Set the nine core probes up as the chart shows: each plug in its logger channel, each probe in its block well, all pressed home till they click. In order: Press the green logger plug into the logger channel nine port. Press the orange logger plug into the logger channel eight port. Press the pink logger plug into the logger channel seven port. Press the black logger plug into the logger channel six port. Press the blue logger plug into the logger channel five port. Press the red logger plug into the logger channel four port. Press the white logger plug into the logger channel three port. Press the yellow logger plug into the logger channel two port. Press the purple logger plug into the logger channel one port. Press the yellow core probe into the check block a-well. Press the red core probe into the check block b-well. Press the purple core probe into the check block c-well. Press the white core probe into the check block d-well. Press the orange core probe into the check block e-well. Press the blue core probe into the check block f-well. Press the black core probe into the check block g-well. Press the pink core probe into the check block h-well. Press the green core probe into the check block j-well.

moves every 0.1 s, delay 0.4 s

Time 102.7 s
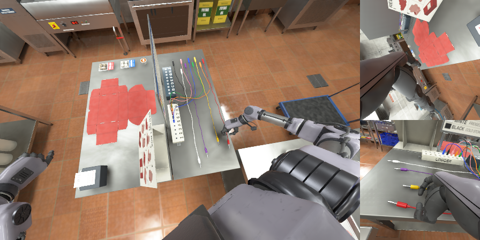C569 R581702302501590457401506509008t515530608i522563610m505544574r489540566l473538559e635603273 L356622251422549538443467425072t515512623i526396624m505456574r489460566l473463559e409614146 E466569

R505506486500506500500
R507508482500507500500
R506508483500506500500
R504511486500504500500
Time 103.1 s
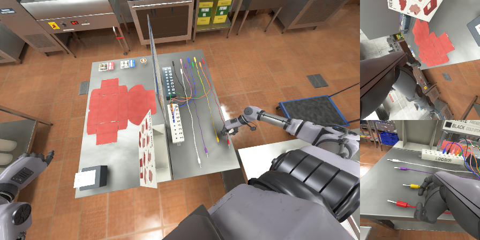C569 R581702302501590457401506509008t515530608i522563610m505544574r489540566l473538559e635604272 L356622251422549538443467425072t515512623i526396624m505456574r489460566l473463559e409614146 E466569

R502513489
R500512493
R500509497
R500506500
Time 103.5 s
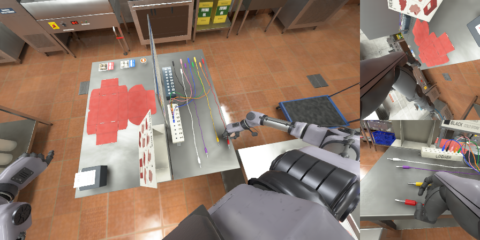C569 R583705296498590457402506518008t515530608i522563610m505544574r489540566l473538559e637601269 L356622251422549538443467425072t515512623i526396624m505456574r489460566l473463559e409614146 E466569

R500504500
hold
R500501500
hold
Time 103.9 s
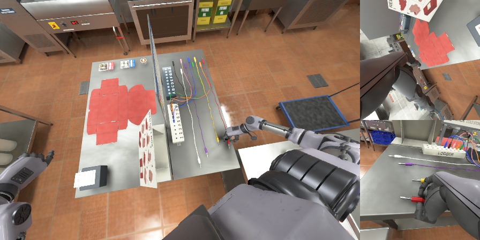C569 R584710293497590457402506520008t515530608i522563610m505544574r489540566l473538559e636606264 L356622251422549538443467425072t515512623i526396624m505456574r489460566l473463559e409614146 E466569

Rt500499501
Rt500501501i500498500
Rt500504501i500495500
hold
Rt500504500i500495500
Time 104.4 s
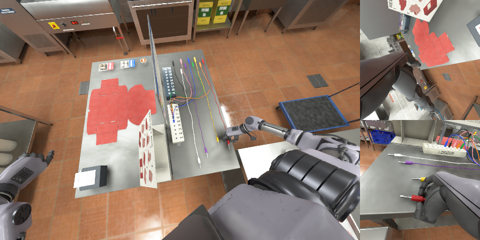C569 R584711293497590457402506520008t515530608i522563610m505544574r489540566l473538559e636608263 L356622251422549538443467425072t515512623i526396624m505456574r489460566l473463559e409614146 E466569

Rt500498500i500499500
Rt500507496i499492495m500500498r500500499l500500499
Rt502516491i499484488m500500497r500500497l500500497
Rt503519490i499483488m500500497
Rt503514494i499488493m500500497r500500497
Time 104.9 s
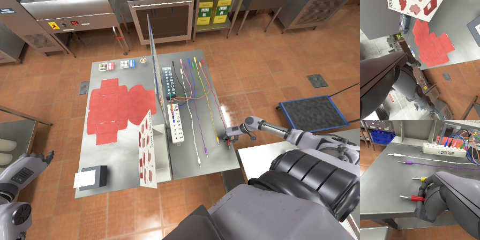C569 R584711293497590457402506520003t516533608i522559610m505544574r489540566l473538559e636607264 L356622251422549538443467425072t515512623i526396624m505456574r489460566l473463559e409614146 E466569

R500497501t503510496i499491496m500500497r500500497l500500498
R499494502i499492497m500500497l500500498
R497488504t503510496m500500497r500500497l500500498
R492482505m500500497l500501498
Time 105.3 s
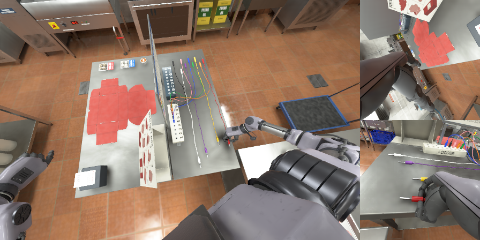C569 R584711293497590457402506520000t514534607i522556608m505544571r489540563l473538557e636608263 L356622251422549538443467425072t515512623i526396624m505456574r489460566l473463559e409614146 E466569

R483475508501500501500i499491495m500500497r500501497l500501498
R473471511504499502500
R461470512510496504500m500500497r500501498l500501498
R453471512515494507500t503511495i499490494m500501498r500501498
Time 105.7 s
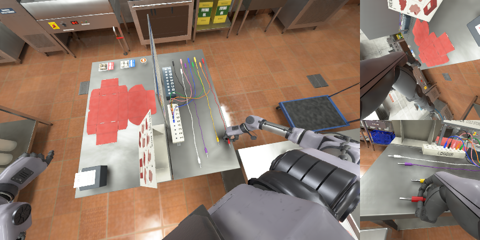C569 R583709293497590457402506519001t514534608i522556609m505544568r489540560l473538554e637604266 L356622251422549538443467425072t515512623i526396624m505456574r489460566l473463559e409614146 E466569

R447474511518493509500m500501498
R445477512520493510500t503512494i499489494r500501499l500501499
R446482511521493510500t504515492i499487492
R445484511522492511500t505517491i499485491
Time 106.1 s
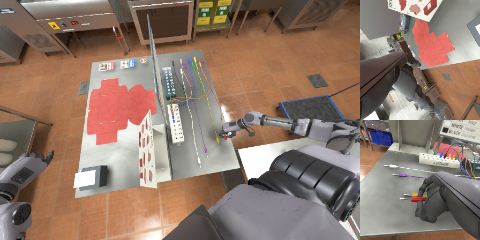C569 R572697298496593464402502517001t514534608i522556609m505544565r488541557l473539552e638594275 L356622251422549538443467425072t515512623i526396624m505456574r489460566l473463559e409614146 E466569

R445486511523492511500t505519489i499483489
R447488510524492511500t505521488i498481487
R451491510524491511500t506522487i499481486
R454493510523491511500
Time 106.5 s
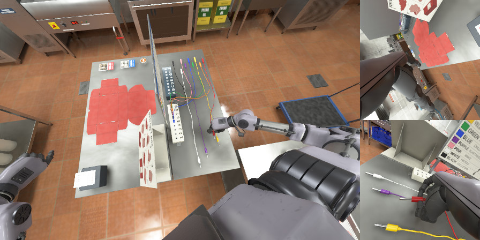C569 R552688303486598486401487506001t514534608i522556609m505545563r488542556l472540551e637603268 L356622251422549538443467425072t515512623i526396624m505456574r489460566l473463559e409614146 E466569

R455495510523491511500
R456496508523492511500
R460498508523492511500
R463500508523491510500
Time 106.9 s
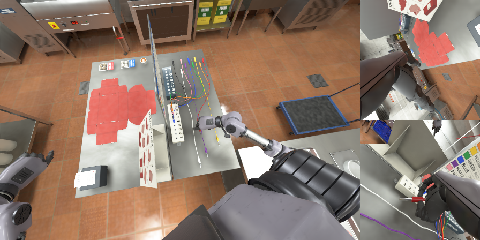C569 R526682308468593520406471484000t514535607i522556609m505545563r488543556l472540551e621629250 L356622251422549538443467425072t515512623i526396624m505456574r489460566l473463559e409614146 E466569

R466503509523491510500
R469505508523492510500
R475507507520493509500
R482508506515494507500
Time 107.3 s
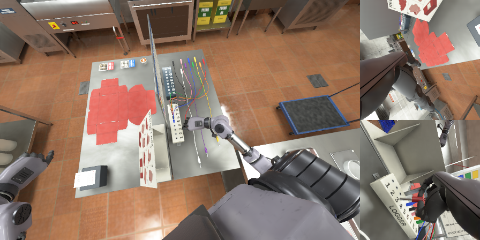C569 R508680312452577541414465464000t514535608i522556609m505545563r488543556l472540551e601643241 L356622251422549538443467425072t515512623i526396624m505456574r489460566l473463559e409614146 E466569

R487510505509496504500
R491511504t507520488i499482488
R495509501t506516491i499486491m500501499r500501499
R499506500t505512494i499490494m500501498l500501499
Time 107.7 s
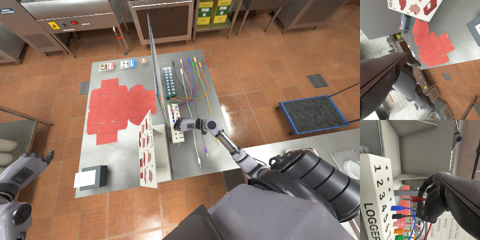C569 R492681316434550557426469441000t514535608i522556609m505545563r488543556l472540551e589648242 L356622251422549538443467425072t515512623i526396624m505456574r489460566l473463559e409614146 E466569

Rt505510495i499492495m500500499
hold
Rm500500501r500500501l500499501
hold
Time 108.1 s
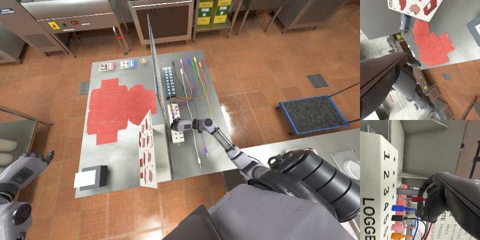C569 R487685318430542558429471436000t514535608i522556609m505545562r488543555l472540551e584649244 L356622251422549538443467425072t515512623i526396624m505456574r489460566l473463559e409614146 E466569

hold
hold
R499502500501500500500
R498504501502500499500
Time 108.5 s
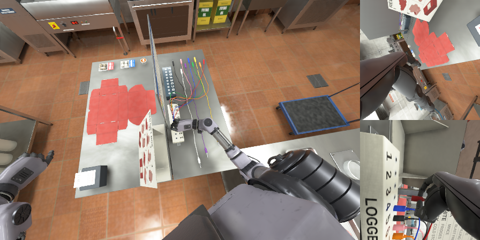C569 R487685318430543558429471436001t516535608i522557609m505545561r488544555l472541550e584649244 L356622251422549538443467425072t515512623i526396624m505456574r489460566l473463559e409614146 E466569

R498504501
R499504500
hold
hold
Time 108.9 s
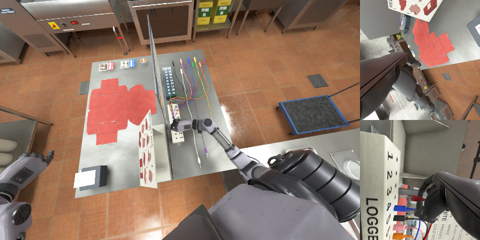C569 R487686318431542558429472436002t516534608i522557609m505546562r488544556l472540551e584649244 L356622251422549538443467425072t515512623i526396624m505456574r489460566l473463559e409614146 E466569

hold
R500500501
R501501501
R501502502
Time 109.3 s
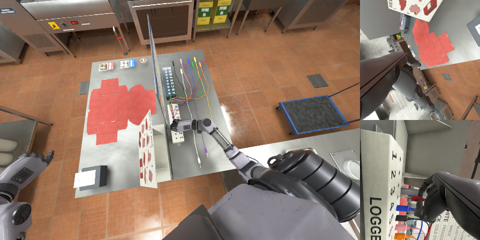C569 R487687318431542559429473436002t516534608i522557609m505546562r488544556l472540551e583650244 L356622251422549538443467425072t515512623i526396624m505456574r489460566l473463559e409614146 E466569

R501502501
hold
R500502499
R500503500
R500502500
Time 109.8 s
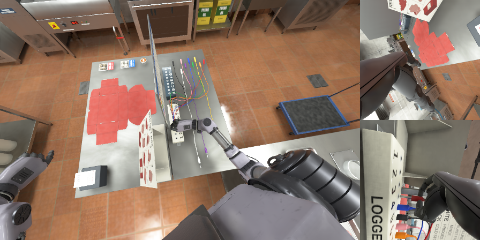C569 R487687319431542559429473436002t516534608i522557609m505546562r488544556l472540551e583650245 L356622251422549538443467425072t515512623i526396624m505456574r489460566l473463559e409614146 E466569

R500502500
R500502500
R500502500
R500503499
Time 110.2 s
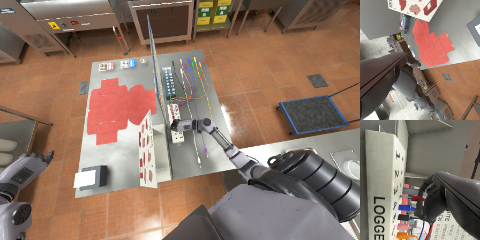C569 R487688319431542559429472436002t516534608i522557609m505546562r488544556l472540551e583650245 L356622251422549538443467425072t515512623i526396624m505456574r489460566l473463559e409614146 E466569

R500503498
R500502498
R500502499
hold
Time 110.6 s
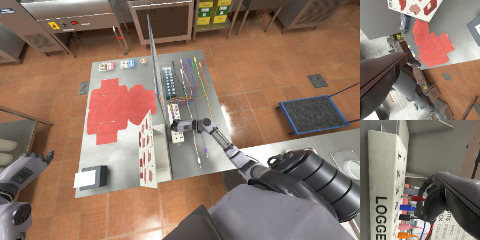C569 R487689319431542559429473436002t516534608i522557609m505546562r488544556l472540551e582650245 L356622251422549538443467425072t515512623i526396624m505456574r489460566l473463559e409614146 E466569

hold
hold
R500502499t502509496i499492496
R500504499
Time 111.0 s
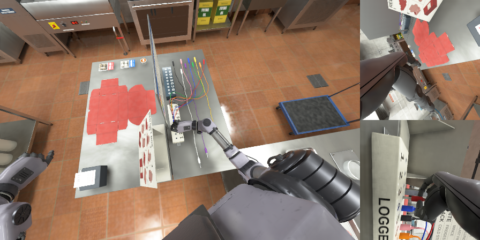C569 R487690318431542559429473436002t516534608i522557609m505546562r488544556l472540551e582650245 L356622251422549538443467425072t515512623i526396624m505456574r489460566l473463559e409614146 E466569

R500505500t502508496i499493497
R501505500
R501506500t503510495i499491495
R502507499t503511494i499489494
R501507499t504513494i499488493
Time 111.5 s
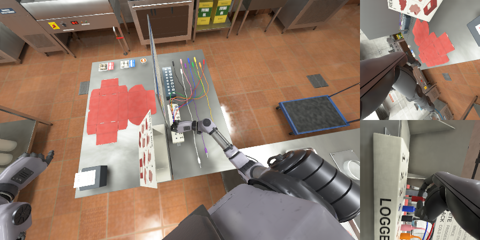C569 R487691318431542559429473435002t515534608i522557609m505546562r488544556l472540551e582650245 L356622251422549538443467425072t515512623i526396624m505456574r489460566l473463559e409614146 E466569

R501506500t504514493i499487493
R501507500t505515492i499486492
R502508499
R502509499
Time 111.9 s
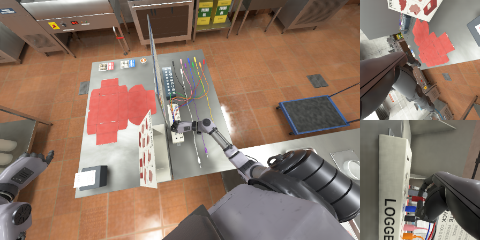C569 R487693318431542559429472436001t515535607i522557609m505546562r488544556l472540551e582650245 L356622251422549538443467425072t515512623i526396624m505456574r489460566l473463559e409614146 E466569

R502510499
R502510499
R502509499
R502508500
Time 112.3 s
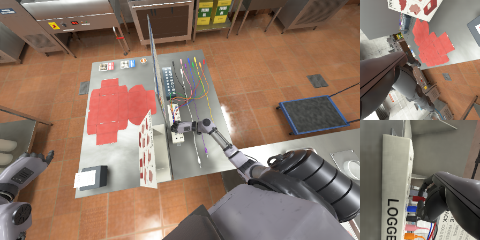C569 R487694318431542559429472436001t514535607i522557609m505546562r488544556l472540551e582650245 L356622251422549538443467425072t515512623i526396624m505456574r489460566l473463559e409614146 E466569

R502508500
hold
R502506499
hold
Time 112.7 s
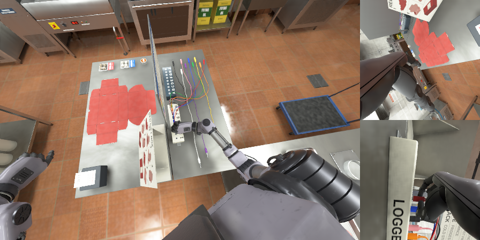C569 R487696318431542559429472436000t513536607i522557609m505546562r488544556l472540551e581650246 L356622251422549538443467425072t515512623i526396624m505456574r489460566l473463559e409614146 E466569

hold
R501503500t504507497i500492496
R500500500t501500500i500499500
R500499500t500499500i500501500
R501499499
R504497498t500499500i500501500
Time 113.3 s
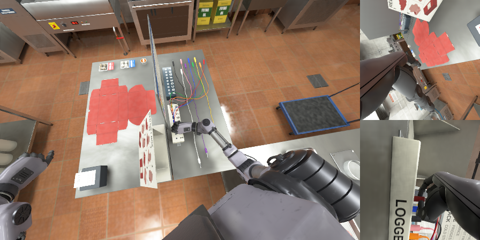C569 R487697318431542559429472436000t513536607i522557609m505546562r488544556l472540551e581650246 L356622251422549538443467425072t515512623i526396624m505456574r489460566l473463559e409614146 E466569

R509495495
R517491488t500496500i500503500
R525488481498500498500t500498500i500503499
R529487475490502494500t501498501i500503500m500499505r500498504l500498504
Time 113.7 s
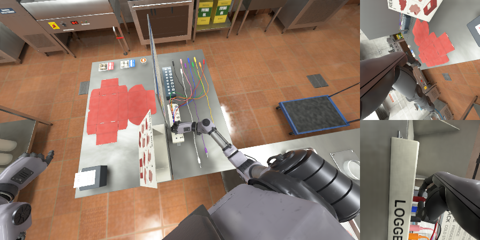C569 R487696318431542559429473436003t513534607i522558609m505546562r488544556l472540551e581650246 L356622251422549538443467425072t515512623i526396624m505456574r489460566l473463559e409614146 E466569

R530487472483505490500t502499501i500502500m500499506r500499505l500499504
R526489472480506489500m500498508r500499505l500499505
R523492474480506488500m500499507r500499505l500499505
R520494476480506488500t501499500r500499504
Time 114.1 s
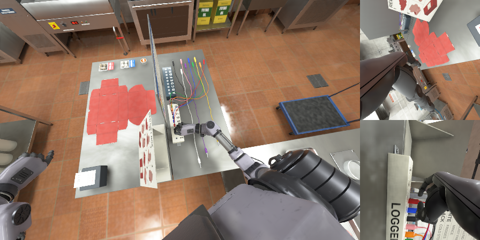C569 R494693313431544558428473436007t513532607i522561609m505546562r488544556l472540551e590648242 L356622251422549538443467425072t515512623i526396624m505456574r489460566l473463559e409614146 E466569

R518496477479507488500m500500503r500498504l500499503
R517497477478507487500m500500502
R516499478478506487500
R514501480479506488500r500500501
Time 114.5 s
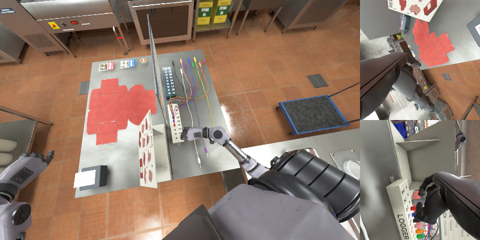C569 R507689301445569547419470449008t515530608i522563609m505543571r488542562l473538556e600642231 L356622251422549538443467425072t515512623i526396624m505456574r489460566l473463559e409614146 E466569

R514502480479506487500
R513503480479506488500
R512504481478506488500
R511506482479505487500
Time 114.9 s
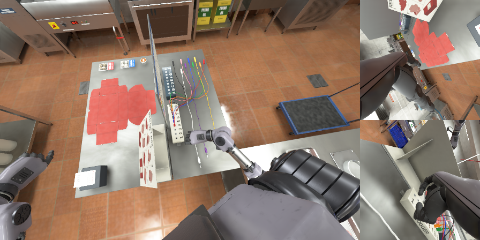C569 R515688291464589527410473466008t515530608i522563609m505543574r489540566l473538559e601640224 L356622251422549538443467425072t515512623i526396624m505456574r489460566l473463559e409614146 E466569

R511508483479505487500
R510511483479506488500
R510514484480506488500
R508515487483505490500
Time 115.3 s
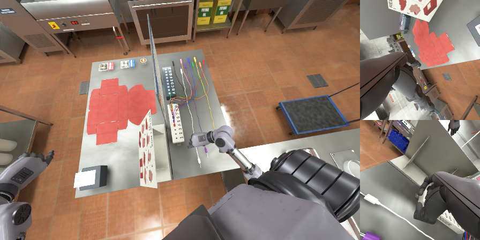C569 R522690281483598500403483482008t515530608i522563609m505543574r489540566l473538559e600641223 L356622251422549538443467425072t515512623i526396624m505456574r489460566l473463559e409614146 E466569

R505516490486503492500
R504516494492502495500
R502514496497501498500
R501510498
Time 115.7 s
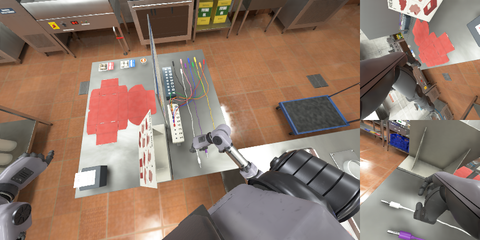C569 R527694274498597474400496493008t515530608i522563609m505543574r489540566l473538559e596643225 L356622251422549538443467425072t515512623i526396624m505456574r489460566l473463559e409614146 E466569

R500505500
R500502501500500500500
hold
hold
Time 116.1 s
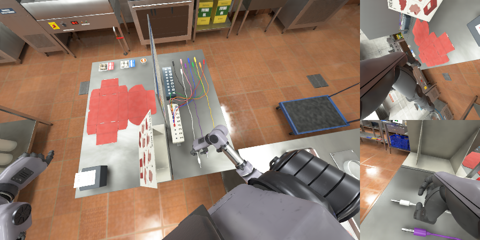C569 R530700269507591458400506497008t515530608i522563609m505543574r489540566l473538559e593644226 L356622251422549538443467425072t515512623i526396624m505456574r489460566l473463559e409614146 E466569

hold
R500506488500502500500
R501512478500503500500
R502516477
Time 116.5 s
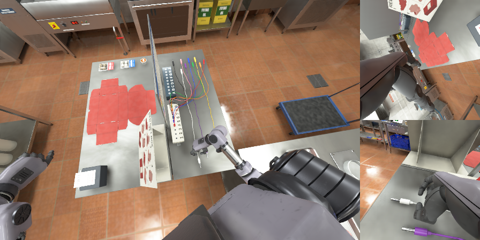C569 R530703269507590458400506497008t515530608i522563609m505543574r489540566l473538559e593644226 L356622251422549538443467425072t515512623i526396624m505456574r489460566l473463559e409614146 E466569

R503515487500501500500
R502512495
R501509497
R500506499
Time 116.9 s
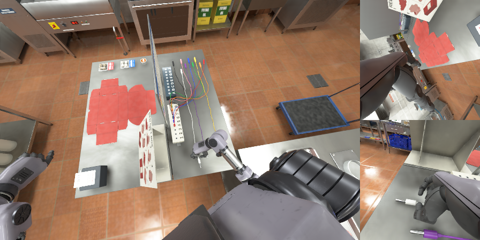C569 R530706263506590457400506500008t515530608i522563609m505543574r489540566l473538559e592643221 L356622251422549538443467425072t515512623i526396624m505456574r489460566l473463559e409614146 E466569

R500504500
hold
hold
Rt500500501
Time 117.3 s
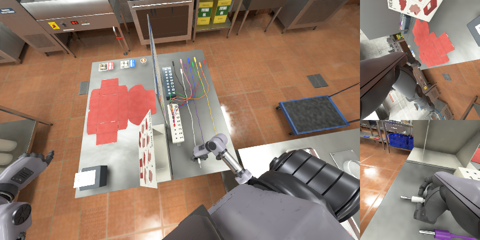C569 R531711260505590457400506500008t515530608i522563609m505543574r489540566l473538559e591643217 L356622251422549538443467425072t515512623i526396624m505456574r489460566l473463559e409614146 E466569

hold
Rt500501501i500499500
R500501500t500505500i500495500
hold
Ri500495500
Rt499498500i500499500
Rt500506497i499492495m500500498r500500498l500500499
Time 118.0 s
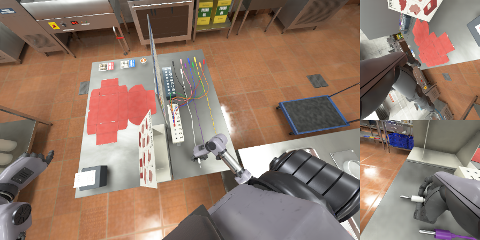C569 R531711261505590458400506500008t516530608i522563609m505543574r489540566l473538559e591643217 L356622251422549538443467425072t515512623i526396624m505456574r489460566l473463559e409614146 E466569

Rt502515492i499485489m500500497r500500497l500500497
R500501500t503522488i498480486m500500497
Rt503518491i499484490m500500497r500500497
Rt503513495i499488494m500500497r500500497l500500498
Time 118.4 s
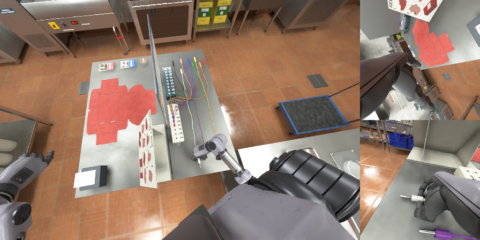C569 R531711261505590458400506500003t516533608i522559610m505543574r489540566l473538559e591643217 L356622251422549538443467425072t515512623i526396624m505456574r489460566l473463559e409614146 E466569

Rt503515494i499487493m500500497l500500498
R500498501t504517492i499484491m500500497r500500497l500500498
R499494502t504520490i499482488m500500497l500501498
R498488504t505519490i499483488m500500497r500501497l500501498
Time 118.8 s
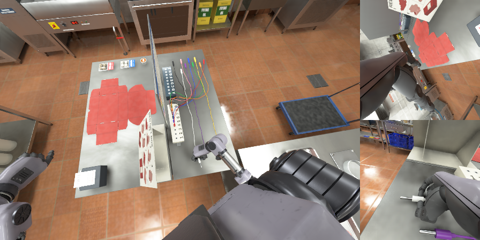C569 R531712261505590458400506500000t515535606i522556607m505543571r489540563l473538557e591643217 L356622251422549538443467425072t515512623i526396624m505456574r489460566l473463559e409614146 E466569

R497482507t505514493i499487492m500500497r500501497l500501498
R494475514502500501500t504509496i499491495m500500497l500501498
R490470520504499502500i499492495r500501498l500501498
R485467527510497506500t504509496m500501498
